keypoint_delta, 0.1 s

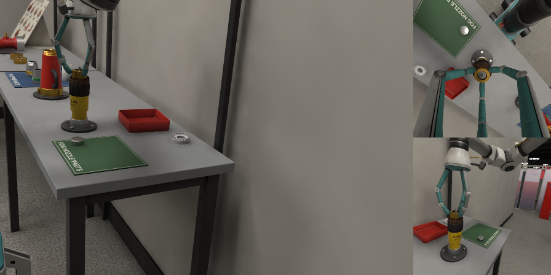R -335 257 1193, 0 100 0, -71 0 71, 38, tips 0 -25 200, 22 13 200, -22 13 200. Base. Camera 1189, 3 33 94, 99 -10 0

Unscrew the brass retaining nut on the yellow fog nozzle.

R500501500478499504521500495t500503500i494497499m503498500 B500500500
